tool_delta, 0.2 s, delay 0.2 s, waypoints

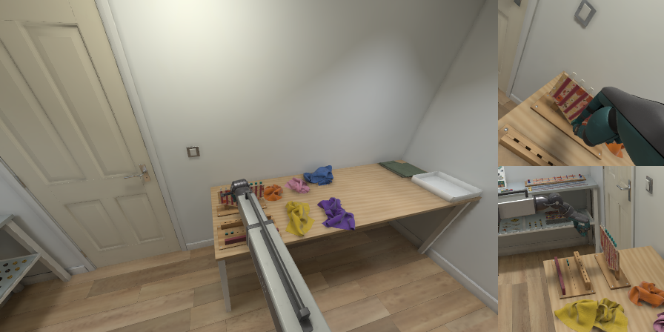R -86 691 755, -1 100 7, -24 -7 97, 0, tips 15 43 122, 16 60 122, 6 36 77, -8 28 65, -17 31 57. Base. Camera 1694, 0 51 86, 100 0 0

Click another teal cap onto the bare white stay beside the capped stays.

R503577445500500499500t501516493i502487496m500499496r500500499l501500502 B500500499
